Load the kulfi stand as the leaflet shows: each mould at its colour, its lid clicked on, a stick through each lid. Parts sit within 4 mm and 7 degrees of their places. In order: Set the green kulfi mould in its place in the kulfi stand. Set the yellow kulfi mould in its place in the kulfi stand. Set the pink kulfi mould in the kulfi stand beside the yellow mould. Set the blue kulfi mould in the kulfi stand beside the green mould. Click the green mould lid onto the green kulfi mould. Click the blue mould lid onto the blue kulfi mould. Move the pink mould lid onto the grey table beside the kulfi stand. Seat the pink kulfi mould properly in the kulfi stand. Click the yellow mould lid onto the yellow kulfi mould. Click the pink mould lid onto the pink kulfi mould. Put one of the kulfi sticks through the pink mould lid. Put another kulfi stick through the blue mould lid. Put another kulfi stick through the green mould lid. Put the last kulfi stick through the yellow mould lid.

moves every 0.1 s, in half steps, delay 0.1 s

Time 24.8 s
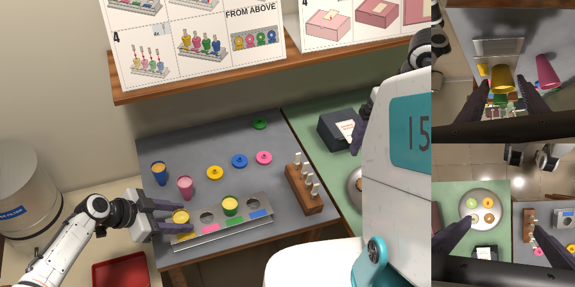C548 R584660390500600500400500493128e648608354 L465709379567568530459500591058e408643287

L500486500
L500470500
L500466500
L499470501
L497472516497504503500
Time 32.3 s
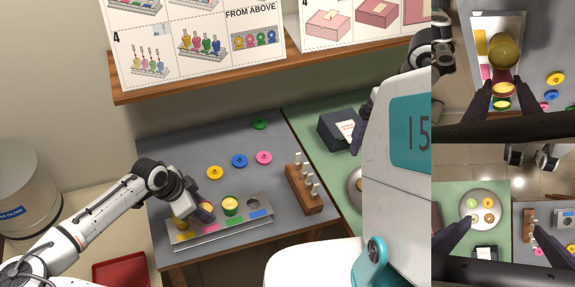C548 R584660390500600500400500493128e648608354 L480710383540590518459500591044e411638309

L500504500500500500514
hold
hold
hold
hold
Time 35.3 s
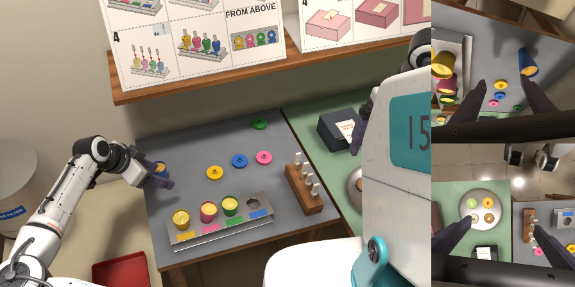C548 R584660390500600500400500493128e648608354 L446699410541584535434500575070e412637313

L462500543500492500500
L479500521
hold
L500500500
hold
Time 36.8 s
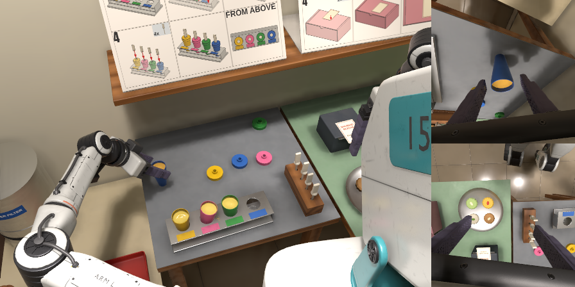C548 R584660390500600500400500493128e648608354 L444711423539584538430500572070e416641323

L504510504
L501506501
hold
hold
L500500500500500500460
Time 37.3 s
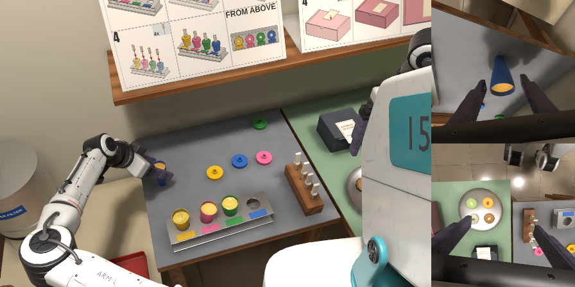C548 R584660390500600500400500493128e648608354 L445713423539584538430500572070e416641324

L500500500500500500460
L500500500500500500460
L500500500500500500460
L500500500500500500460
L500500500500500500490
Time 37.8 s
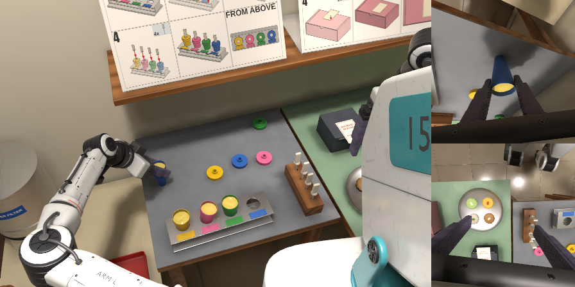C548 R584660390500600500400500493128e648608354 L445713423539584538430500572045e416641324

L500500500500500500490
L500500500500500500490
hold
hold
hold
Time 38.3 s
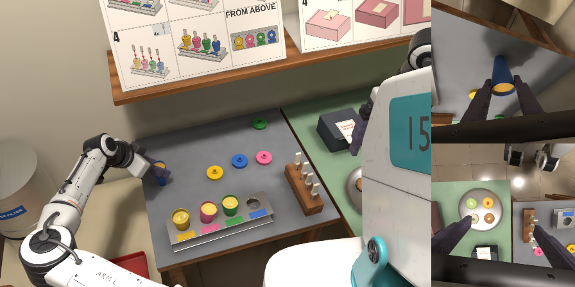C548 R584660390500600500400500493128e648608354 L445713423539584538430499572045e416641324

hold
hold
hold
hold
hold
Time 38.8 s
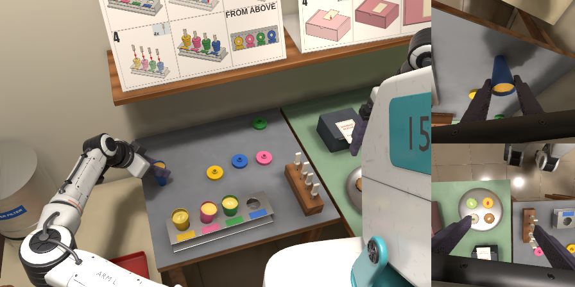C548 R584660390500600500400500493128e648608354 L445713423539584538430500572045e416641324

hold
hold
hold
L500486500
L501474499
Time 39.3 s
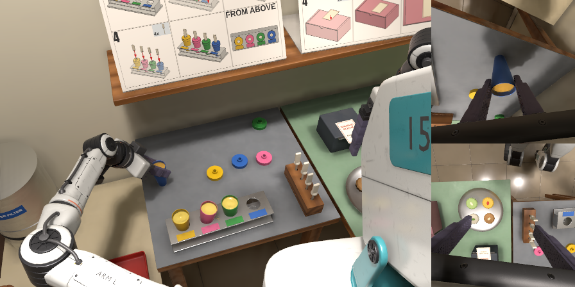C548 R584660390500600500400500493128e648608354 L445713423539584538430500572045e416641324

L512474492
L523480483e495482488
L538480475e492482482
L552476469
L560474468499502499500
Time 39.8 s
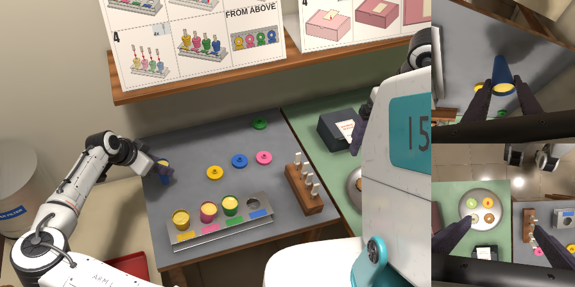C548 R584660390500600500400500493128e648608354 L451706419538584539430499571045e414637319

L568472472
L574472474
L574472477
L575476478
L577478483500502500500e508480515
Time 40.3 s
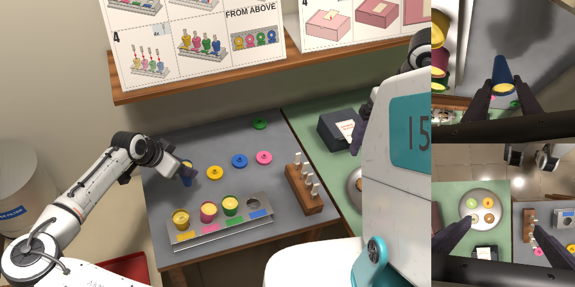C548 R584660390500600500400500493128e648608354 L470699412539584538430500572045e414635319

L577480483
L577482483
L578486481
L578490478
L578496473
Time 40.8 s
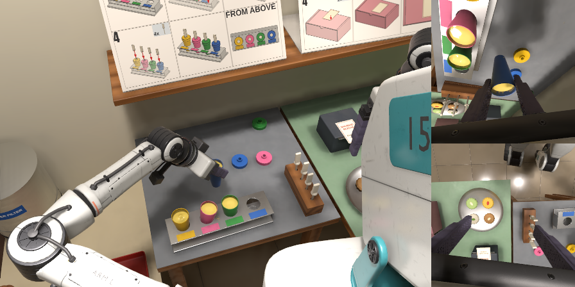C548 R584660390500600500400500493128e648608354 L492694407539584538431499572045e418630325

L575500467e519482527
L566506462
L557510460
L543514461
L529512467499498499500
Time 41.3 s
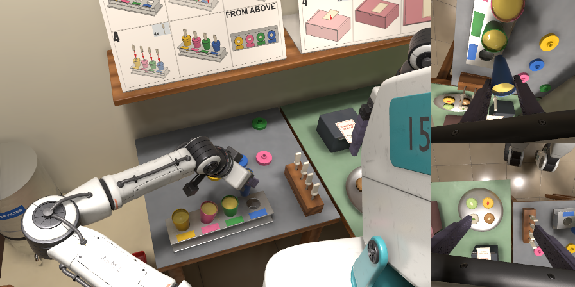C548 R584660390500600500400500493128e648608354 L510696397539584538431499572045e422628331

L516506482
L505502494500500500500
hold
hold
hold
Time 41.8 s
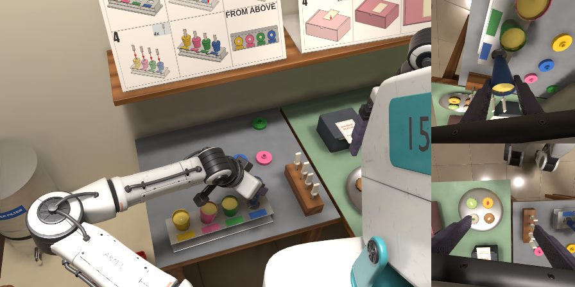C548 R584660390500600500400500493128e648608354 L513697394539584538430500572045e422628332

hold
L499516499
L500532497
L500542497
L500544500
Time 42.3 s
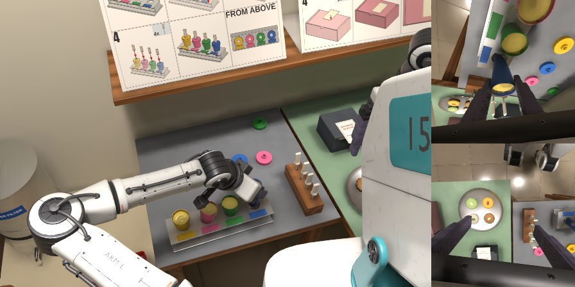C548 R584660390500600500400500493128e648608354 L513702394539584538430500572045e422630333

L500538500
L500528500e505506507
L500516500
L500508500
L499506499
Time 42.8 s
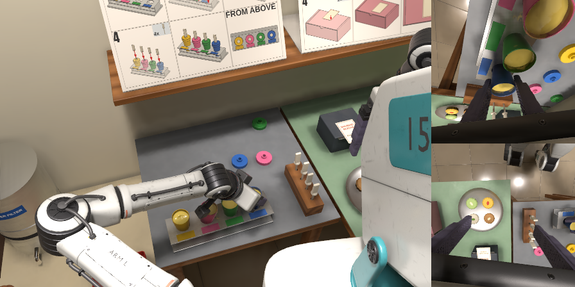C548 R584660390500600500400500493128e648608354 L513710394539584538430500572045e423633334

L500504500500500500513
L500502500
hold
hold
hold
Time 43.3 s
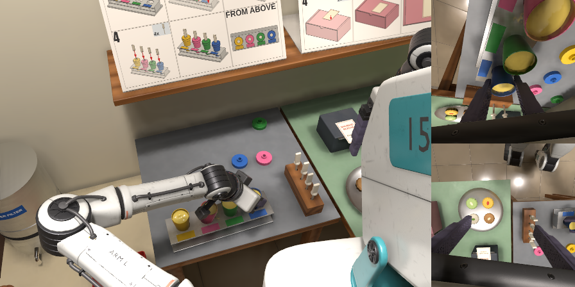C548 R584660390500600500400500493128e648608354 L513710394539584538430500572050e423633334

hold
hold
hold
hold
hold
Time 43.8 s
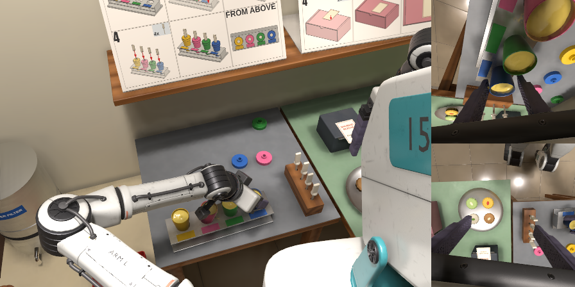C548 R584660390500600500400500493128e648608354 L513711394539584538430500572058e423633334

hold
hold
hold
hold
hold
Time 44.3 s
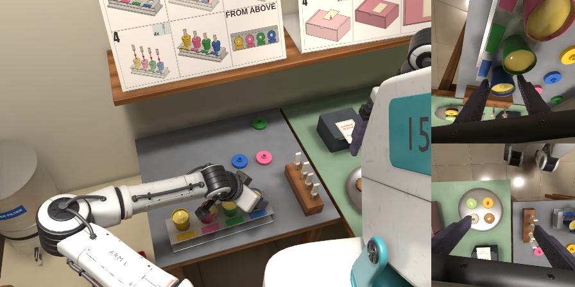C548 R584660390500600500400500493128e648608354 L513710394539584538430500572058e423633334

hold
hold
hold
hold
hold
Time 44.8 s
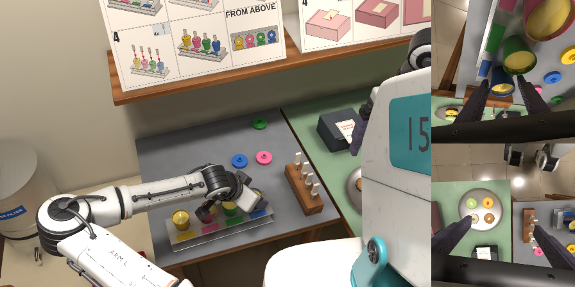C548 R584660390500600500400500493128e648608354 L513710394539584538430500572058e423633334

hold
L500486500
L500472500
L500466500
L503472503
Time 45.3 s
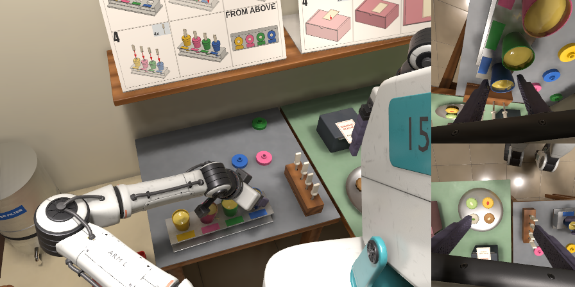C548 R584660390500600500400500493128e648608354 L513707394539584538430500572058e422631333

L511482518501496499500
L521492537503492497516
L528498562504486496500
L529504585508480494500e541502550
L523508598512476492500e543510548
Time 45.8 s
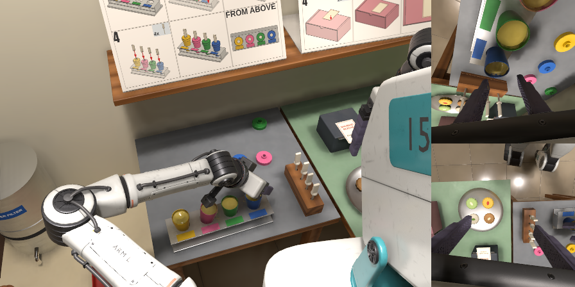C548 R584660390500600500400500493128e648608354 L518703404538582543425500566067e429631342

L517512601512472492500e542520546
L511516603514470491500e541530541
L505518603515470492500e539538537
L502520600515470492500e545544537
Re501504499 L502522600517470493500e549544535
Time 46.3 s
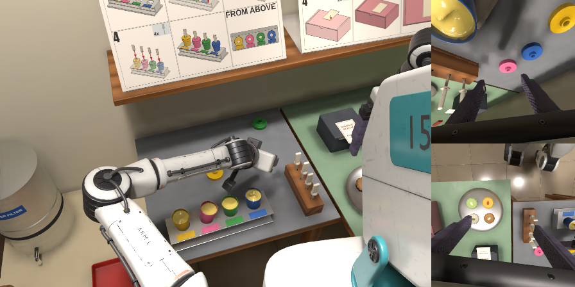C548 R584660390500600500400500493128e648608354 L521707432529573561410500544074e441639353

Re500504500 L501524602518470495500e555548535
L502522600518470495500e560546532
L505524597517472496500e571552531
L507524594517476496500e575548527
L506520578514480496500
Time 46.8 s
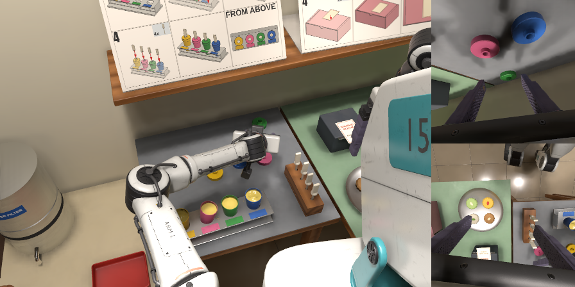C548 R584659390500600500400500493128e648608354 L522714459514562577402500518074e459651362

L506514556511486499500
L503506530
L501502508
hold
hold
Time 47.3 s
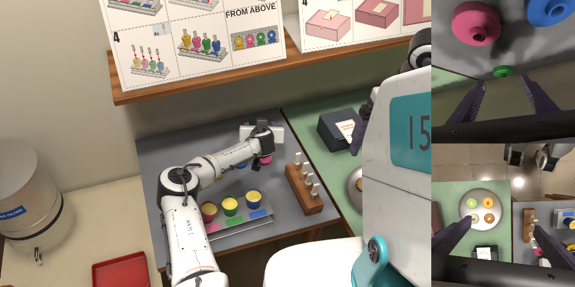C548 R584660390500600500400500493128e648608354 L523716469508557581401500510074e467655364

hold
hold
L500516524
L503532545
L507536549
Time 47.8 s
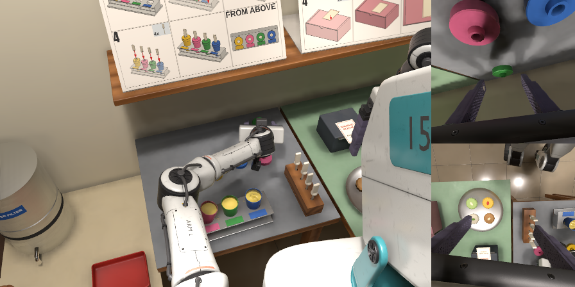C548 R584660389500600500400500493128e648608354 L523719473508557582401500510074e472657365

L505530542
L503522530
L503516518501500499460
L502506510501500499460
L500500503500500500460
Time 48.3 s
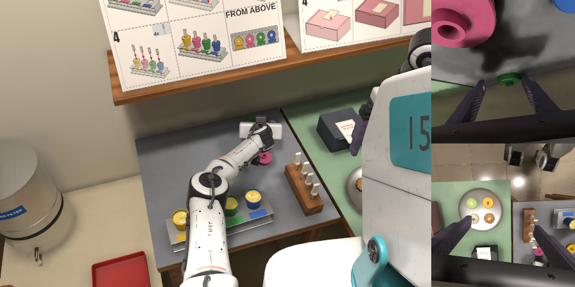C548 R584660390500600500400500493128e648608354 L524725481508557582401500510074e484662365

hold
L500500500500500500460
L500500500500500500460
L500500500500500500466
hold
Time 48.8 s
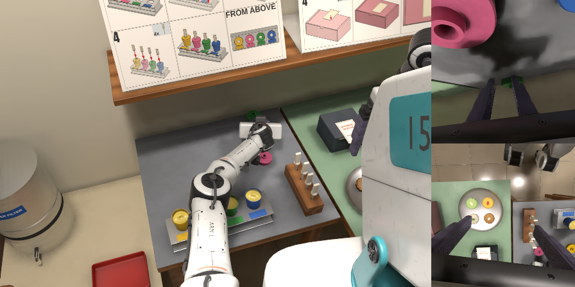C548 R584660390500600500400500493128e648608354 L524725481508557582401500510031e484662365

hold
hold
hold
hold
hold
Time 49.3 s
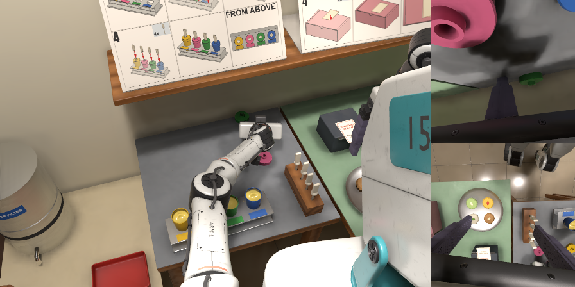C548 R584660390500600500400500493128e648608354 L524725481508557582401500510000e484662365

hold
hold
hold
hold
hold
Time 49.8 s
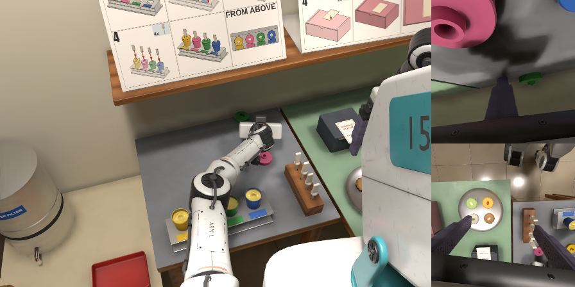C548 R584660390500600500400500493128e648608354 L524725481508557582401500510000e484662365

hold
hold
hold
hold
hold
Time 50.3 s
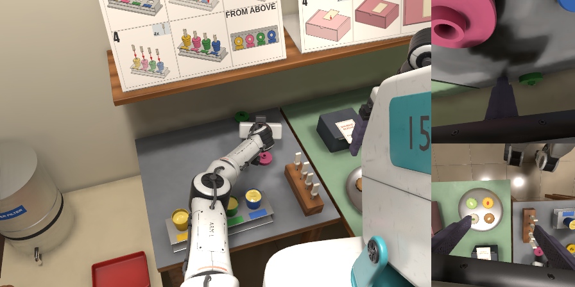C548 R584660390500600500400500493128e648608354 L524725481508557582401500510000e484662365

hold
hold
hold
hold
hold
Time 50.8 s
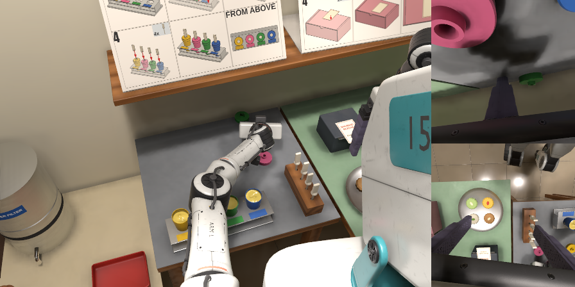C548 R584660390500600500400500493128e648608354 L524725481508557582401500510000e484662365

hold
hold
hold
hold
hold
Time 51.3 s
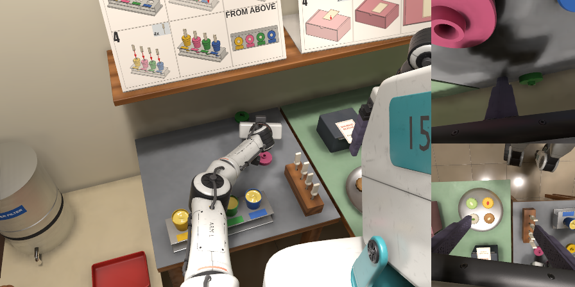C548 R584660390500600500400500493128e648608354 L524725481508557582401500510000e484662365

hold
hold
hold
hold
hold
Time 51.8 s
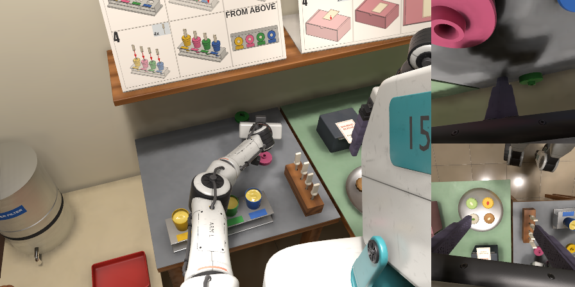C548 R584660390500600500400500493128e648608354 L524725481508557582401500510000e484662365

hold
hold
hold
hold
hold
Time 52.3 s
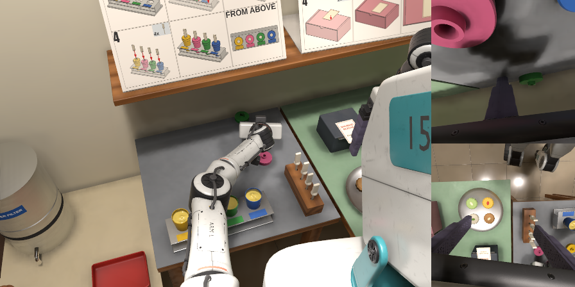C548 R584660390500600500400500493128e648608354 L524725481508557582401500510000e484662365

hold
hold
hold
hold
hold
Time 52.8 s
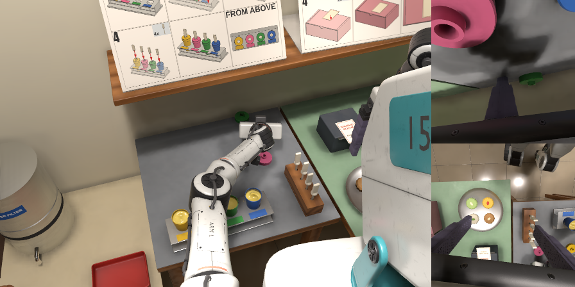C548 R584660390500600500400500493128e648608354 L524725481508557582401500510000e484662365

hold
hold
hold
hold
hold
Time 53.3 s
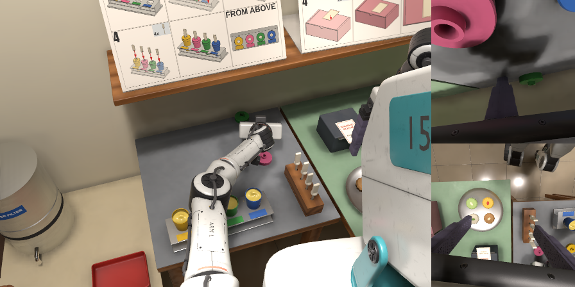C548 R584660390500600500400500493128e648608354 L524725481508557582401500510000e484662365

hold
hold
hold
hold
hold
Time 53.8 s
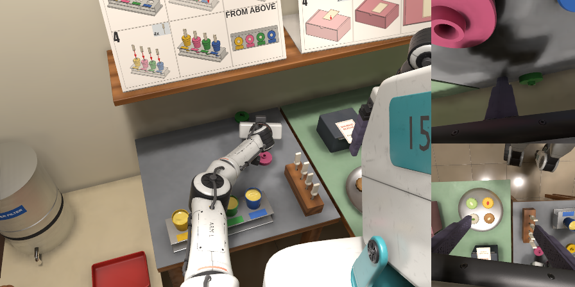C548 R584660390500600500400500493128e648608354 L524725481508557582401500510000e484662365

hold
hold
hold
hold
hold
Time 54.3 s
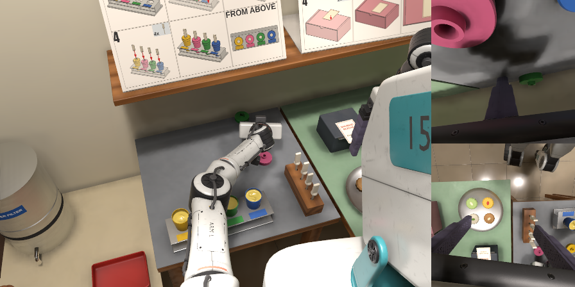C548 R584660390500600500400500493128e648608354 L524725481508557582401500510000e484662365

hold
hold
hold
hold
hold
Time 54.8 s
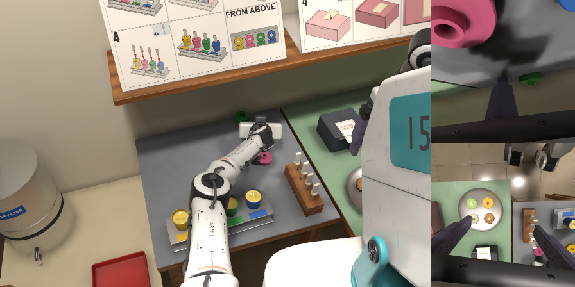C548 R584660390500600500400500493128e648608354 L524725481508557582401500510000e484662365

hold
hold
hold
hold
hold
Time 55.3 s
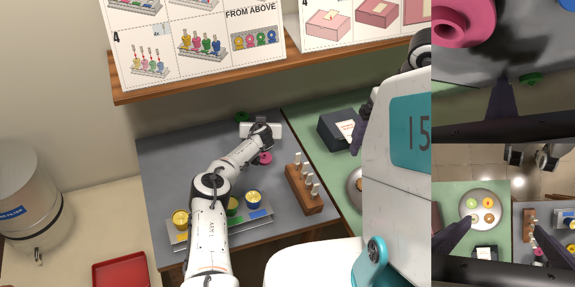C548 R584660390500600500400500493128e648608354 L524725481508557582401500510000e484662365

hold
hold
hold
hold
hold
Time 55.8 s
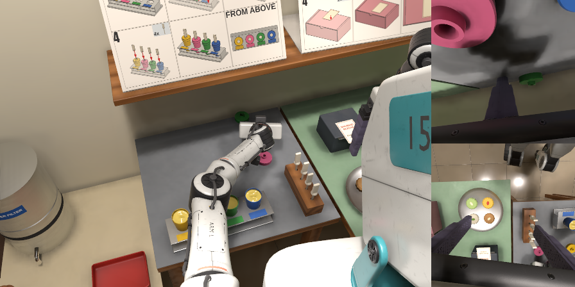C548 R584660390500600500400500493128e648608354 L524725481508557582401500510000e484662365

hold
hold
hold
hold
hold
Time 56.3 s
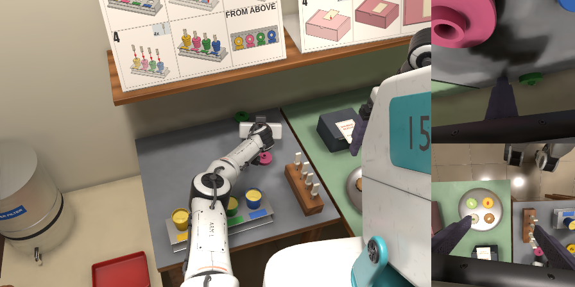C548 R584660390500600500400500493128e648608354 L524725481508557582401500510000e484662365

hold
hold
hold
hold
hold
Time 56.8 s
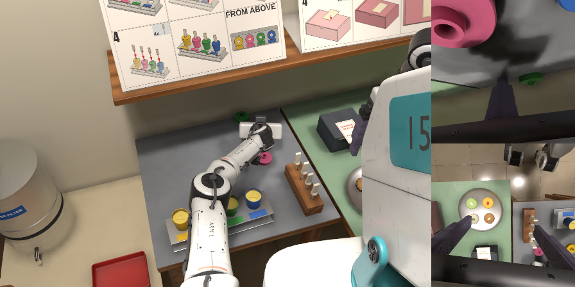C548 R584660390500600500400500493128e648608354 L524725481508557582401500510000e484662365

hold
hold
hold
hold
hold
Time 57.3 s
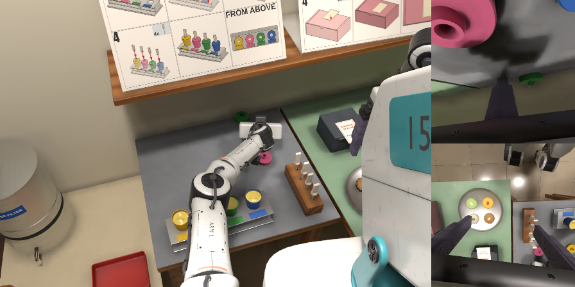C548 R584660390500600500400500493128e648608354 L524725481508557582401500510000e484662365

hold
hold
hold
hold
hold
